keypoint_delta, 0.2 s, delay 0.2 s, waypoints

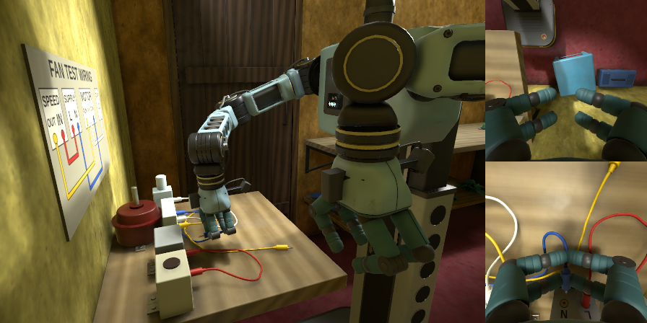R -67 344 559, 6 100 2, 38 0 -92, 0, tips 19 -5 107, 19 6 108, -19 11 107, -19 -11 108. L 134 203 270, 6 100 2, 32 0 -95, 22, tips 19 19 109, 19 -19 109, -19 -19 109, -19 20 109. Base. Camera 376, -1 27 96, 100 2 0

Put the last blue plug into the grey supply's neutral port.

R474514491500500499498500498t500510491i500484484m500483486r500518486 L500500501501499495498499504t500500500i500500500m500500500r500500500 B500499500
